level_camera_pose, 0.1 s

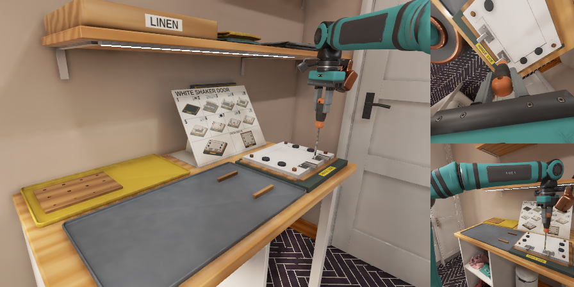R 359 131 830, 0 100 0, -37 0 93, 31. Base. Camera 352, 0 30 95, 100 -1 0
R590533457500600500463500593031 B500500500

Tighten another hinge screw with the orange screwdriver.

R590533458500600500413500550026
